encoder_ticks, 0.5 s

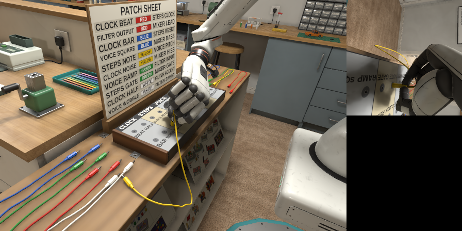R joints 17 24 117 -102 -92 5, 513 76 64, 45 54 -71, -77 64 0, 0, tips 24 55 154, 26 76 155, 9 64 89, -14 61 80, -31 60 72. Torso joints 459. Base. Camera 234 578 421, 40 -76 -51, -87 -50 6
2242,2319,3376,887,1001,2105,0,24,55,154,26,76,155,9,64,89,-14,61,80,-31,60,72,459,0,0,2048

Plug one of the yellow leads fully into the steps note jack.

2244,2318,3377,888,1000,2102,6,24,45,155,24,88,157,9,61,103,-14,58,92,-30,57,79,459,0,0,2048
